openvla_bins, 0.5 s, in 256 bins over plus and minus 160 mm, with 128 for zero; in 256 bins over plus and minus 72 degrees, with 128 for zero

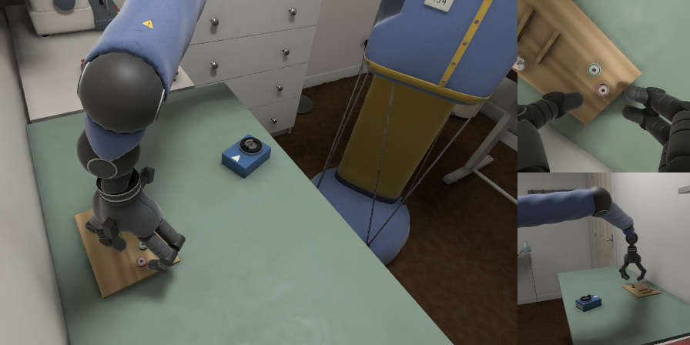R -225 151 632, -11 69 72, 95 28 -13, 54, tips 0 -39 163, 15 37 165, -15 37 164. Camera 1433, 10 -69 -72

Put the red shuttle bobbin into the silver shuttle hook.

124 141 143 128 128 128 50 128 138 124 128 118 124 128 118 124
